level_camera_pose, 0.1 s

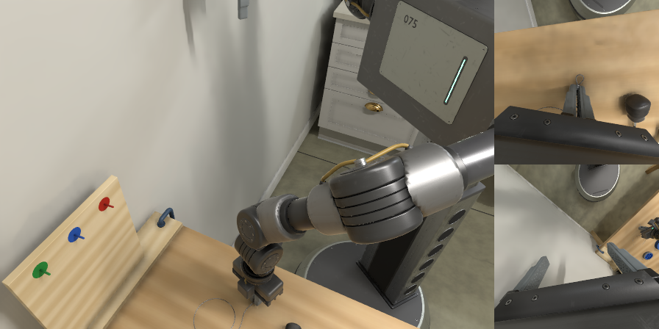R -35 368 887, 0 100 0, 44 0 -90, 110. L 25 856 412, 0 100 0, 69 0 -73, 4. Camera 869, 0 71 70, 100 0 0
R491592472500600500544500410110 L506714353500600500569500427004

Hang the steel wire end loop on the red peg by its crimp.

L505708353499600506573504431000
